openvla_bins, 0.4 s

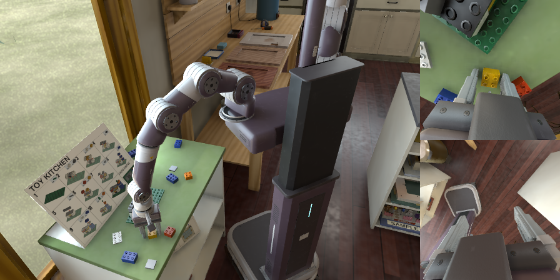R 554 -320 1447, 5 80 60, 91 -28 30, 94. L -220 347 1102, 6 80 60, 97 -18 15, 46. Base. Camera 945, -5 -80 -60

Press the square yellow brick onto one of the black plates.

128 128 128 128 128 128 255 128 128 128 128 128 128 0 128 128 128
